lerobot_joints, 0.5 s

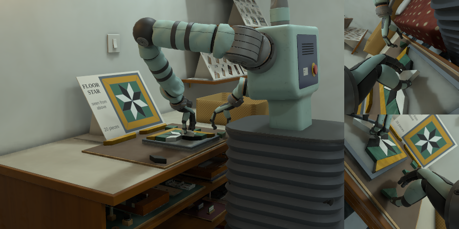R joints 31 63 -62 142 40 -93 104, 330 -179 50, 1 0 -100, 99 16 1, 38, tips 13 14 104, 20 64 106, 6 64 105. L joints 101 40 -119 110 99 -10 -9, 379 11 67, 0 0 -100, 1 100 0, 26, tips 13 -20 104, 20 -58 105, 5 -58 105. Torso joints 268. Base. Camera -441 1390 423, 54 -83 -18, -84 -54 0
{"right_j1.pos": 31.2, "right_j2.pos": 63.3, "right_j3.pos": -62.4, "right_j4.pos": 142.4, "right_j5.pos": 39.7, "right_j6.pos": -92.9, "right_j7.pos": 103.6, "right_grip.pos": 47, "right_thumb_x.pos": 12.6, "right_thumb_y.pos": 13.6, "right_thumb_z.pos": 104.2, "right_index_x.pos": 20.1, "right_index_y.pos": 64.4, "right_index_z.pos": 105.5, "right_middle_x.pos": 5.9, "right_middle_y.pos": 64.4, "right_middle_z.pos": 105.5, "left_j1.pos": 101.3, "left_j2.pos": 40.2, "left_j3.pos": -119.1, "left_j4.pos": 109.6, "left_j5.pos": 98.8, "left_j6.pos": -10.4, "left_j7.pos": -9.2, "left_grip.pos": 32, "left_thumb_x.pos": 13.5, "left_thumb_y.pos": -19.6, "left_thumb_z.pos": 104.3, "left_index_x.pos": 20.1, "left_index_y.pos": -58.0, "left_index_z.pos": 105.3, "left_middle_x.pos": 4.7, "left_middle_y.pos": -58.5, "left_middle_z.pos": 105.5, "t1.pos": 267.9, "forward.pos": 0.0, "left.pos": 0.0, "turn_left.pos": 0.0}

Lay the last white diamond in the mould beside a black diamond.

{"right_j1.pos": 31.2, "right_j2.pos": 62.3, "right_j3.pos": -62.7, "right_j4.pos": 142.0, "right_j5.pos": 40.1, "right_j6.pos": -93.9, "right_j7.pos": 103.8, "right_grip.pos": 45, "right_thumb_x.pos": 12.6, "right_thumb_y.pos": 14.6, "right_thumb_z.pos": 104.2, "right_index_x.pos": 20.1, "right_index_y.pos": 62.4, "right_index_z.pos": 105.5, "right_middle_x.pos": 5.9, "right_middle_y.pos": 62.4, "right_middle_z.pos": 105.5, "left_j1.pos": 97.9, "left_j2.pos": 42.0, "left_j3.pos": -115.2, "left_j4.pos": 109.2, "left_j5.pos": 104.2, "left_j6.pos": -15.1, "left_j7.pos": -16.1, "left_grip.pos": 14, "left_thumb_x.pos": 14.2, "left_thumb_y.pos": -30.1, "left_thumb_z.pos": 102.2, "left_index_x.pos": 19.2, "left_index_y.pos": -52.2, "left_index_z.pos": 104.1, "left_middle_x.pos": 5.5, "left_middle_y.pos": -53.6, "left_middle_z.pos": 103.3, "t1.pos": 267.9, "forward.pos": 0.1, "left.pos": -0.1, "turn_left.pos": 0.0}
